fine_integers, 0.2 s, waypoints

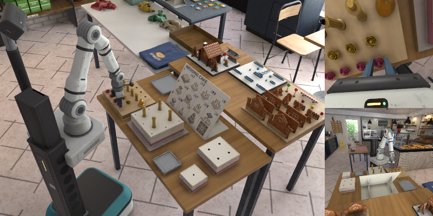R 391 -27 55, 1 0 -100, -61 -79 0, 29. Base. Camera -712 -1073 1330, 63 41 -66, 55 -84 1
39068,-2711,5464,-29698,10160,-76,2873,0,0,0

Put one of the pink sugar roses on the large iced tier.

39019,-2986,8845,-29695,10158,-95,2188,1,-1,0
